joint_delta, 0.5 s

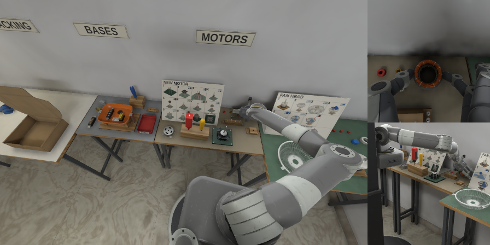R joints 56 91 66 94 65 -44 -23, 780 -89 35, 61 6 -79, 9 -100 0, 66, tips 0 -47 174, 30 113 166, 0 42 174, -30 113 166. Torso joints 854. Base. Camera 9 175 911, 54 14 -83, 26 -97 0

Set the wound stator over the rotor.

R530457528582526453539485t500516497i500487508m500480496r500486508 T505 B500500500
